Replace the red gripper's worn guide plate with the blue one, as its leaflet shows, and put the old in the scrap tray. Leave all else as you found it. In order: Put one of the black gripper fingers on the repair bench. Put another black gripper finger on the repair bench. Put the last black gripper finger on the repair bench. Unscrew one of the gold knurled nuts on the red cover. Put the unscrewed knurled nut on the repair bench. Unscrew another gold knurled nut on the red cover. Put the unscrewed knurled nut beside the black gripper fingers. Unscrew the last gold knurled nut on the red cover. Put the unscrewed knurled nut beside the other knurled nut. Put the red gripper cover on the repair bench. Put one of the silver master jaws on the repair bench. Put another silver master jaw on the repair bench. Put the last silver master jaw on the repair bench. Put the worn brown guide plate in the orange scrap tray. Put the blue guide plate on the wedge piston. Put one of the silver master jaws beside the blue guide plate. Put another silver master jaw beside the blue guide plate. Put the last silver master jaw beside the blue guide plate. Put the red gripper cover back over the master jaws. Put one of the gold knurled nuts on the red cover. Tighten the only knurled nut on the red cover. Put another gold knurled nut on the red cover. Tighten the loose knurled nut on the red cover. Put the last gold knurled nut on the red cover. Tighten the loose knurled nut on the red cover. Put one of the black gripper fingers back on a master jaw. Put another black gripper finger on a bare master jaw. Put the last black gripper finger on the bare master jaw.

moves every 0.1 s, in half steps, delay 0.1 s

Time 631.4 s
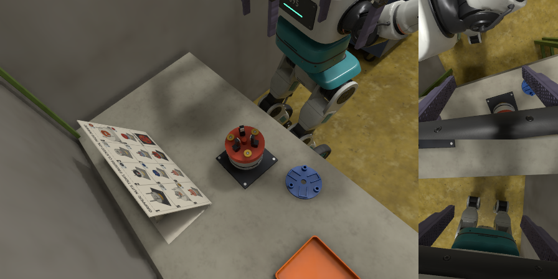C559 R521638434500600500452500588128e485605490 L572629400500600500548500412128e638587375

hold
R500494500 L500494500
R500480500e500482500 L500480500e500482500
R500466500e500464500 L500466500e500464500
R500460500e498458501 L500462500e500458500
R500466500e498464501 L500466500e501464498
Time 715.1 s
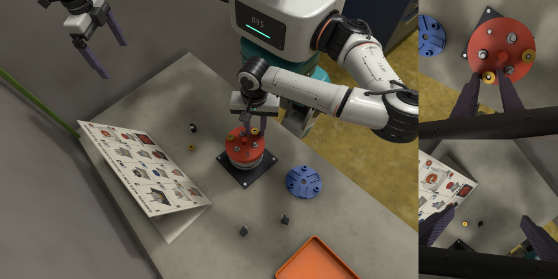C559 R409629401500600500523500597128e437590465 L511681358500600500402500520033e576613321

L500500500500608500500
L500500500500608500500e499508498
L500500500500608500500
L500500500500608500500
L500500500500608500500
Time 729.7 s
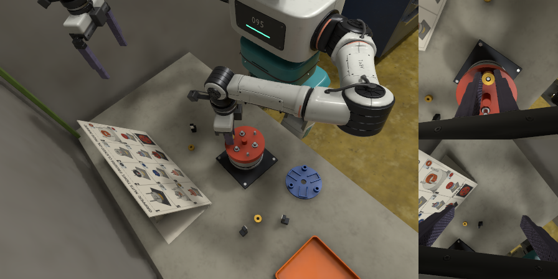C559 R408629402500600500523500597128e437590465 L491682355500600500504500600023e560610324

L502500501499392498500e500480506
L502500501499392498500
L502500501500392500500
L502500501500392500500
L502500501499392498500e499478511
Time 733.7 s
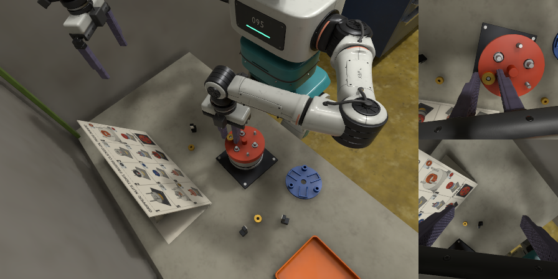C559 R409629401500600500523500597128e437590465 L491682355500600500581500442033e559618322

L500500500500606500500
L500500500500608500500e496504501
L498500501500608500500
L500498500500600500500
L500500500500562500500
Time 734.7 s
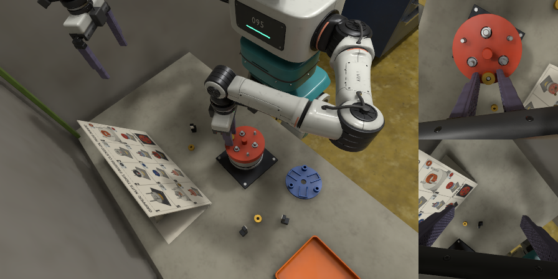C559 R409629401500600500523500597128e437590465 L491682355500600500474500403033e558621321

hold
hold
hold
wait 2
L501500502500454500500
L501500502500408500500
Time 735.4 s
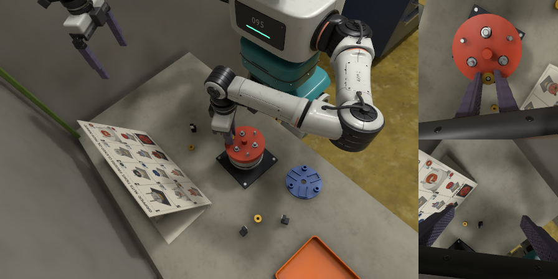C559 R409629401500600500523500597128e437590465 L491682355500600500474500403023e558621321

L501500502500394500500e502486501
L500500500500392500500
L500500500500392500500
L500500500500392500500
L500500500500392500500e503482503
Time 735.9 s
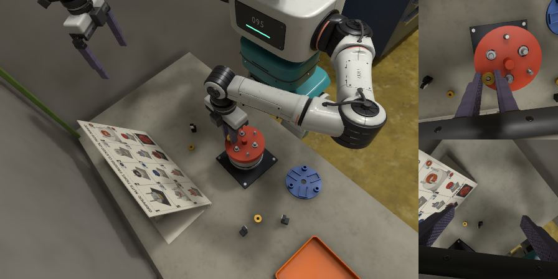C559 R409629401500600500523500597128e437590465 L491682355500600500565500424023e559618322

L500500500500392500500
L500500500500392500500
L500500500500392500500
L500500500500390500500
L502500499500392500500e503484503
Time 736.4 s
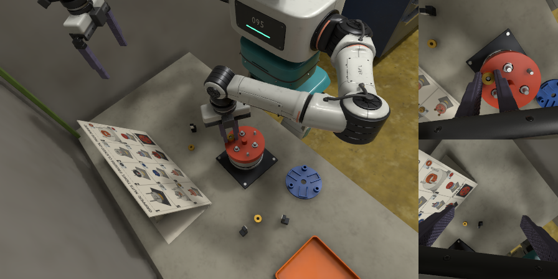C559 R409629401500600500523500597128e437590465 L491682355500600500598500518023e559615322

L502500499500392500500
L502500499500392500500
L502500499500392500500
L502500499500392500500e502482506
L502500499500392500500
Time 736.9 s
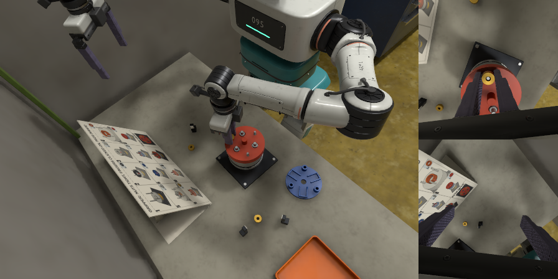C559 R408629401500600500523500597128e437590465 L491682355500600500524500597023e560611323

L502500501500392500500
L502500501500392500500
L502500501499392498500e500478508
L502500501499392498500
L502500501500392500500
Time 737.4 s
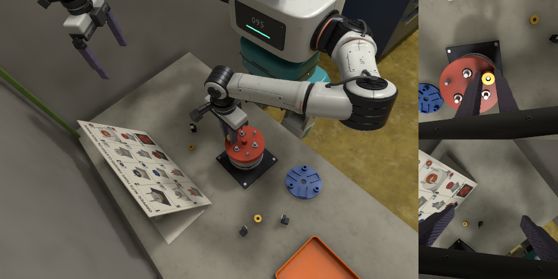C559 R408629401500600500523500597128e437590465 L491682355500600500436500577023e560606325

L502500501500392500500
L502500501500392500500e499478511
L502500501500392500500
L501500502500392500500
L501500502500392500500
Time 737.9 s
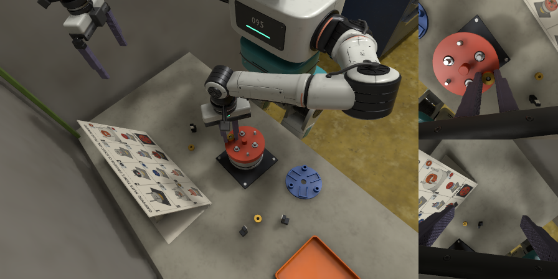C559 R408629401500600500523500597128e437590465 L491682355500600500404500473023e560601327

L501500502500400500514e499476513
L501500502500438500510
hold
L500500500500498500500
hold
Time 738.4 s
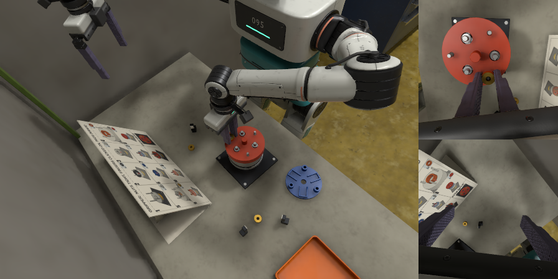C559 R409629401500600500523500597128e437590465 L491682355500600500435500424029e560597329

L500500500
L500500500500508500500
L500500500500546500500
L500500500500586500500
L500500500500604500500
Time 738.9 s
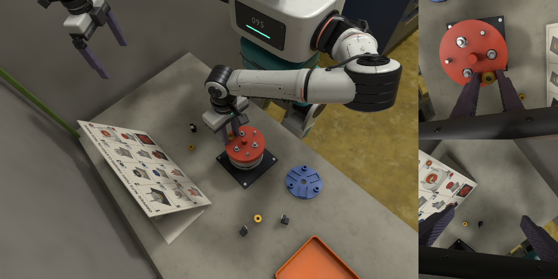C559 R409629401500600500523500597128e437590465 L492682355500600500418500443033e560598329

L500500500500608500500
L500500500500608500500e500516492
L500500500500608500500
L500500500500608500500
L499500498500608500500
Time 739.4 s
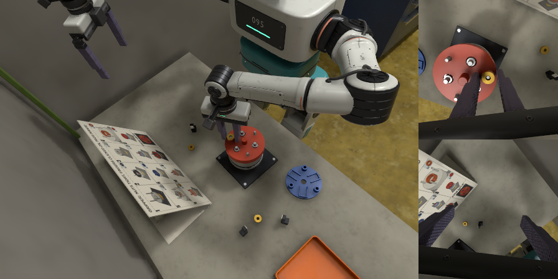C559 R409629401500600500523500597128e437590465 L491681355500600500409500541033e560604326

L500500500500608500500e500516494
L500500500500608500500
L500500500500608500500
L500500500500608500500e499512496
L500500500500608500500
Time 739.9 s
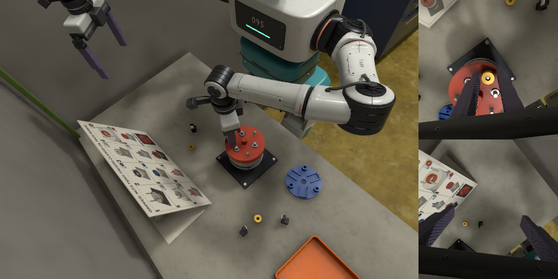C559 R409629401500600500523500597128e437590465 L491681355500600500489500599033e560609324

L500500500500608500500
L500502500500608500500
L500502500500608500500e498508499
L500500500500608500500
L500498500500608500500
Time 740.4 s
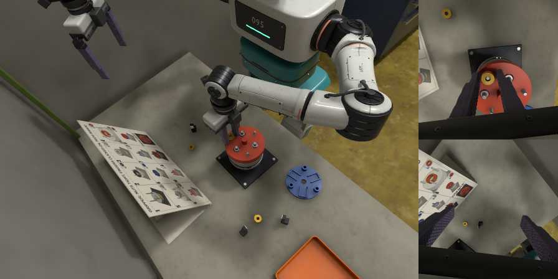C559 R409629401500600500523500597128e437590465 L491682355500600500581500559033e560613323

L500500500499608498500
L500502500499608498500
L500500500500608500500e499510498
L500500500500608500500
L500500500500608500500
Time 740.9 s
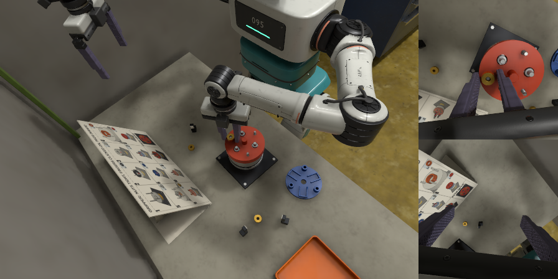C559 R408629401500600500523500597128e437590465 L491682355500600500592500460033e559616322

L500500500502608499500
L500500500500608500500e499508498
L500500500500608500500
L500500500500608500500
L500500500500600500500
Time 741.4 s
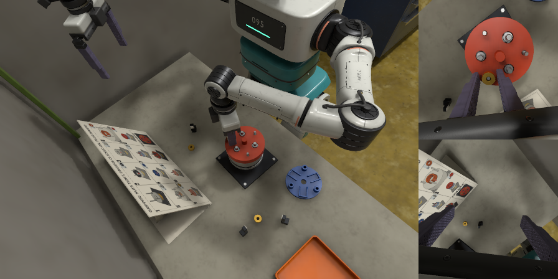C559 R409629401500600500523500597128e437590465 L491681355500600500522500403033e559620321

L500500500500562500500e498502501
L500500500
hold
L500500500500500500467
hold
hold
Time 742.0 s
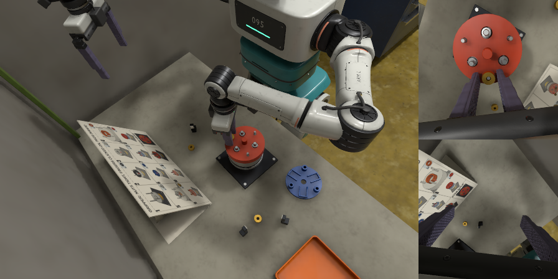C559 R409629401500600500523500597128e437590465 L491681355500600500474500403033e559621321

hold
hold
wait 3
L501500502500454500500
L501500502500408500500
L500500500500392500500e502488501
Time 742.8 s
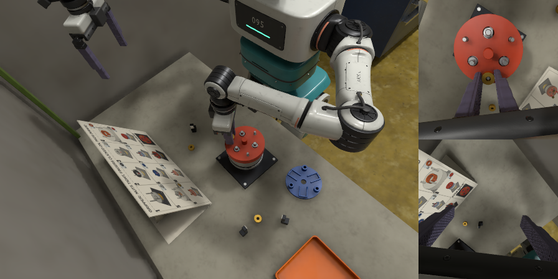C559 R409629401500600500523500597128e437590465 L491681355500600500488500401023e559621321

L500500500500392500500
L500500500499392498500
L500500500499392498500e499482504
L500500500500392500500
L500500500500392500500
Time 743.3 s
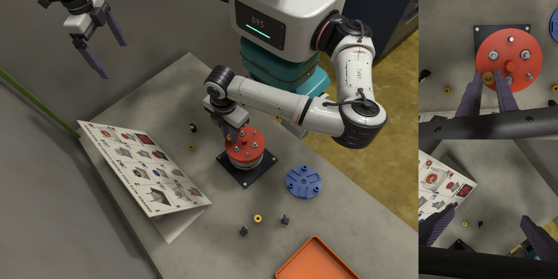C559 R409629401500600500523500597128e437590465 L491681355500600500580500439023e559617322

L500500500500392500500
L500500500500392500500
L500500500499392498500e501482504
L502500499499392498500
L502500499500392500500
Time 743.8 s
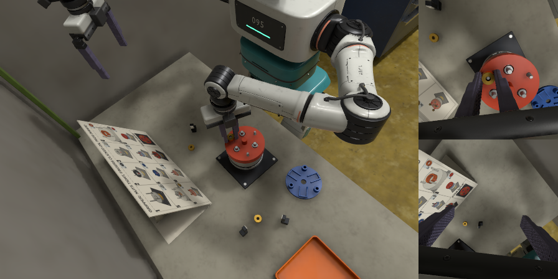C559 R409629401500600500523500597128e437590465 L491681355500600500593500538023e559614323

L502500499500392500500
L502500499499392498500e500480506
L502500499499392498500
L502500499500392500500
L502500501500392500500
